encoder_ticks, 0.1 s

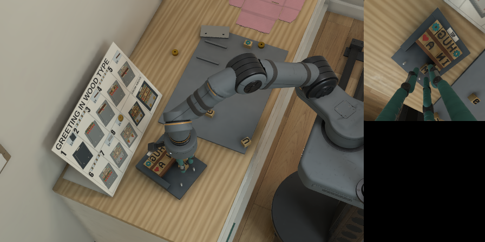R joints 28 -73 48 81 -16 59 133, 507 240 53, 0 0 -100, 97 -24 0, 32. Torso joints 724. Base. Camera 142 825 1644, 24 -40 -88, -91 -41 -6
2363,1216,2590,2975,1869,2723,3563,32,724,0,0,2048

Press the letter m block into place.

2376,1167,2569,3014,1876,2702,3606,46,724,0,0,2048
